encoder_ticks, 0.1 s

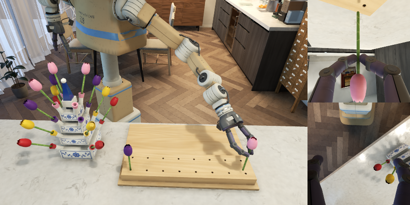R joints 116 -16 -90 87 -84 25 104, 282 37 340, 0 0 -100, 0 100 0, 126, tips 0 -74 146, 0 74 147. L joints -40 43 53 64 -10 -19 -26, 99 916 163, 29 81 -50, -94 34 0, 1, tips 0 8 145, 0 -10 147. Torso joints 743. Base. Camera 678 1019 714, -59 -57 -57, -69 73 0
3367,1869,1028,3034,1089,2336,3228,126,0,-74,146,0,74,147,1590,2539,2656,2780,1933,1832,1758,1,0,8,145,0,-10,147,743,0,0,2048

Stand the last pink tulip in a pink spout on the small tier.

3367,1869,1028,3035,1089,2335,3229,126,0,-74,146,0,74,147,1549,2510,2681,2905,1890,1812,1776,0,0,3,143,0,-1,143,743,0,0,2048
